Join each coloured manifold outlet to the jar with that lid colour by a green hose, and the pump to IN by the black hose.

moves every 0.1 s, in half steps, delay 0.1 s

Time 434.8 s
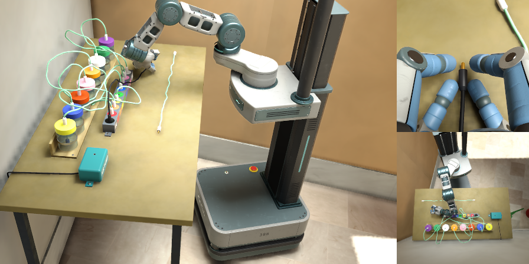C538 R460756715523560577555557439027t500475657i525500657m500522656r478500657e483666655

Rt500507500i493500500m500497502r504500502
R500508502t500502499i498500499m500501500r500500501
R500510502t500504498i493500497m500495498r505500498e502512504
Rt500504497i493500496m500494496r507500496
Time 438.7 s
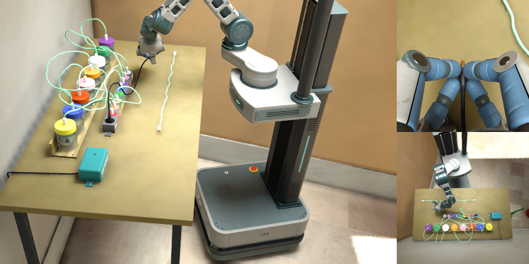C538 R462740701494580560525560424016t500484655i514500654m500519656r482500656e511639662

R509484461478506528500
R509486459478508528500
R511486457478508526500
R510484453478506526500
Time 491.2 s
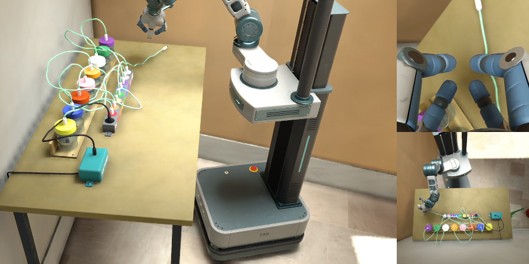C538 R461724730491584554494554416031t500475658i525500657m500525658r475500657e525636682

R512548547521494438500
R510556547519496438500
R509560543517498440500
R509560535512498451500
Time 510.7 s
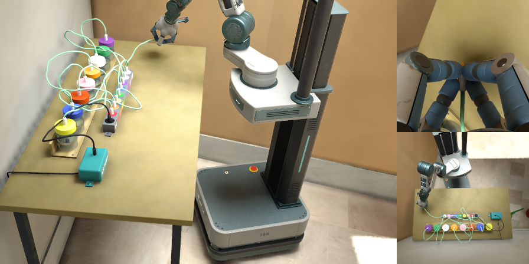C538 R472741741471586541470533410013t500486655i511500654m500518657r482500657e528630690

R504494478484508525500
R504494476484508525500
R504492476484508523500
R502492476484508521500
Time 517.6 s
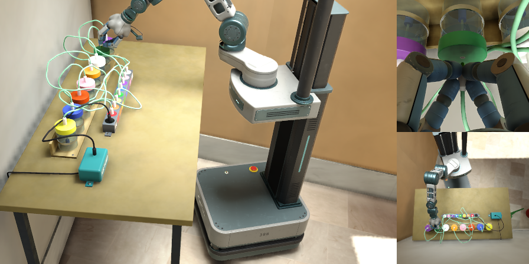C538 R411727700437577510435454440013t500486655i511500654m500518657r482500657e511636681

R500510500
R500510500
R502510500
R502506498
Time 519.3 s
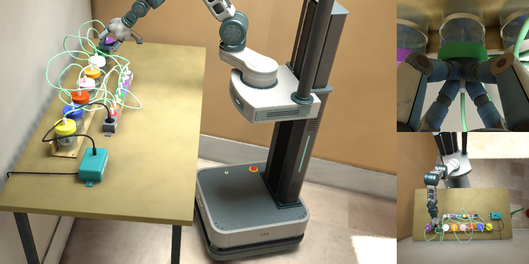C538 R412731700436576510435454440011t500487654i511500653m500517656r482500656e509637682

Rt500502499i494500497m500489494r511500494
Rt500507497i488500493m500483491r517500491
R500506498t500505497i489500494m500485492r514500492
R498500498t500498501i499500499m500493497r506500497
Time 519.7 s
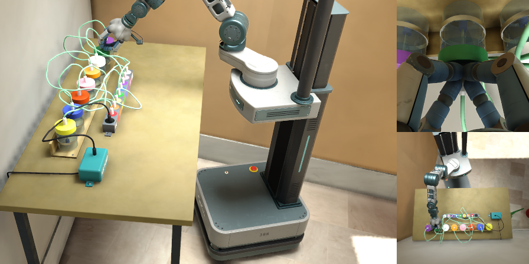C538 R412731700436576510435454440007t500489653i510500653m500515655r485500655e509638682

R496494498500500496500t500490503i510500503m500504501r496500501
R492488501499500488500t500486504i515500504m500510502r491500502
R488484503498500480500t500487504m500511503r489500503
R486484503498500476500t500490503i507500502m500510502r490500502
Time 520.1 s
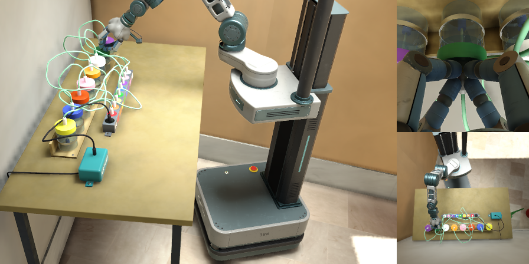C538 R411730700439579510433456440016t500482655i517500655m500517656r482500656e508638681

R490486501498500480500t500494502m500505501r495500501
R496490500499500488500t500499500m500501500r499500500
Rt500502500m500499500r502500500
hold
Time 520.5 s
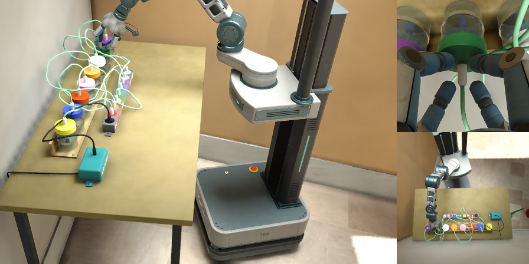C538 R409728700451586509428465440035t500473658i524500657m500526658r473500658e505639680

Rt500502500m500499500
Rt500505500i497500501m500496500r504500500
R498502498t500513500i489500501m500487500r512500500
R498504498t500507499i491500500m500490500r509500500
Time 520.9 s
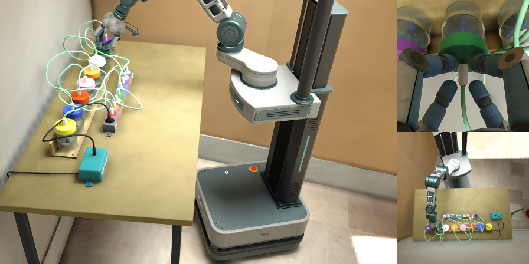C538 R409728700451587509428465440027t500478658i523500658m500523658r477500658e505639680

R500506500498500500500t500507496i490500495m500489495r511500495
R502510500t500513491i480500486m500477485r523500485
R502514500t500521486i470500477m500465474r535500474
R504516500t500519486i472500477m500463471r537500471
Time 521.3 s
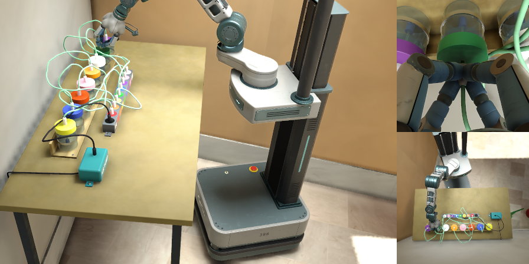C538 R409728700450586508428464441008t500490653i509500652m500517657r483500656e504640680

R506520500t500520486i471500476m500461469r539500469
R506524500t500519487i471500477r539500470
R506530500
R506534500500500496500
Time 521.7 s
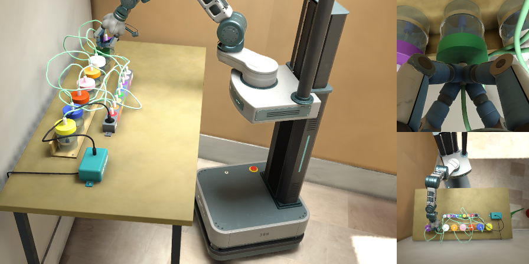C538 R409729700449586508429463440006t500491652i508500652m500516656r484500656e504640681

R504536500
R504540500m500462470
R504540500i472500477
R504540500
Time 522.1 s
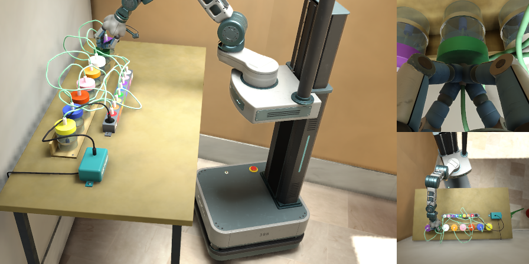C538 R409730700447585509429462440006t500491652i508500652m500516656r484500656e504640681

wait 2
R504520498
R504502498
R504494498
R504492498
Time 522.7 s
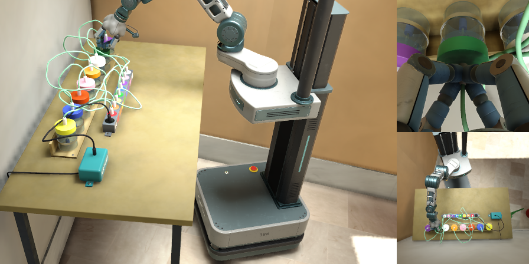C538 R409729700449586509429463440006t500491652i508500652m500516656r484500656e505640681

R504494498
R502500498
hold
hold
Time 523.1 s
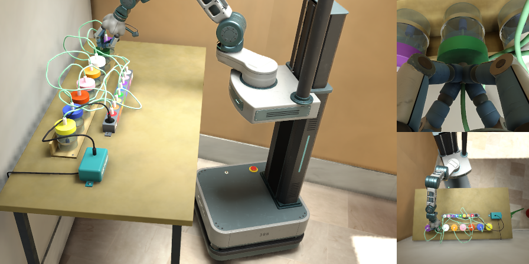C538 R409729700450586508428464441006t500491652i508500652m500515656r485500656e504640680

R500500498i472500478m500463471r537500471
R500496498t500511493i481500487m500472481r528500481
R512484497t500497501i500500499m500492495r508500495
R530468498500496500500t500486504i515500505m500507501r493500501
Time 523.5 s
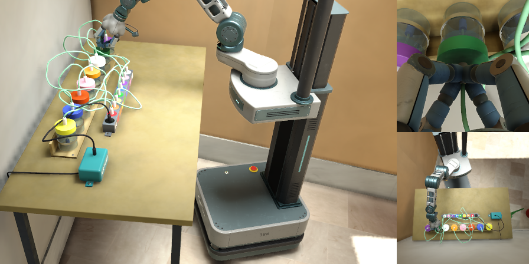C538 R409729700450586508428464441006t500491653i508500652m500516656r485500656e504640680

R561448505500486496500t500486504i516500505m500510502r490500502e562468517
R583436515500472494500t500490503m500511502r489500502
R595442529497456492500i506500502m500506501r495500501
R597454532495444492500m500501501
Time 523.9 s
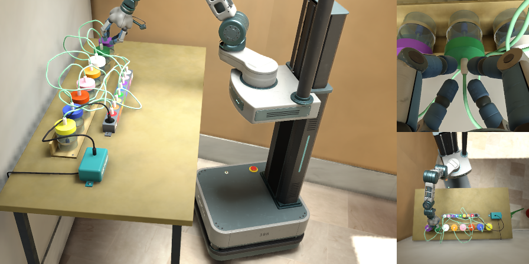C538 R420720701452587504433466434028t500477657i522500656m500523657r477500657e515634683

R597464530494436494500
R594468523494434498500m500499500
R591472511492434503500
R590474501491436507500
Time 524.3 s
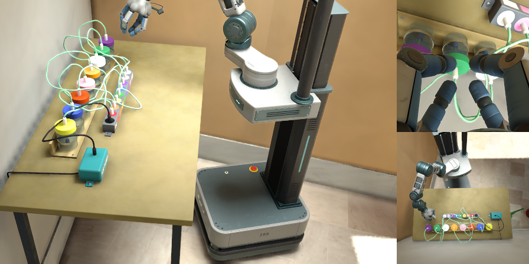C538 R439712705457589482465466413030t500476657i524500657m500525658r475500657e529631693

R594476493489436509500
R597476486489436513500
R600476476489442515500
R598478470489450515500
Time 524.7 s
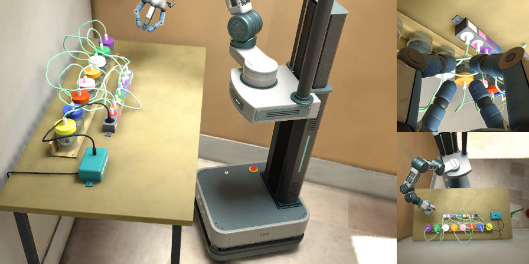C538 R459706703465584460508460409030t500476657i524500657m500524657r475500657e538631702

R576482472491466511500
R550488478492480507500
R525494488
hold
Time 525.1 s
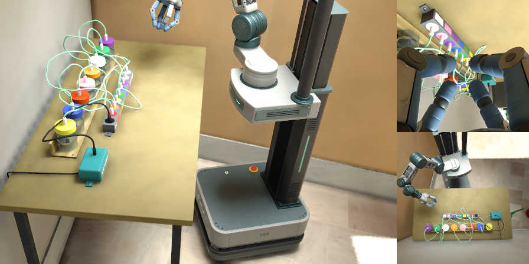C538 R474702697469579447534457416030t500476657i524500657m500524657r475500657e546630703

hold
hold
hold
hold
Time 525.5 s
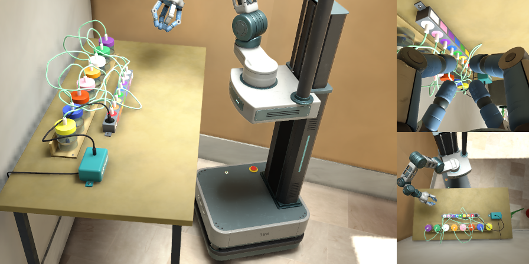C538 R476702697470579446535456417030t500476657i524500657m500524657r475500657e547630704

hold
hold
hold
hold
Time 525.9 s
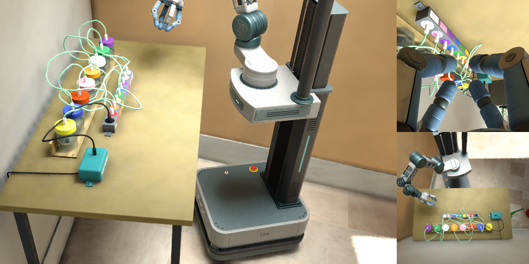C538 R476702697470579446535456417030t500476657i524500657m500524657r475500657e547630704

hold
hold
hold
hold
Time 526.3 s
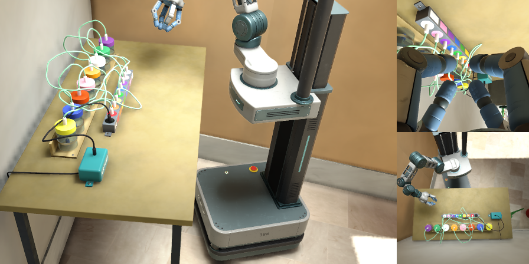C538 R476702697470579446535456417030t500476657i524500657m500524657r475500657e547630704

done
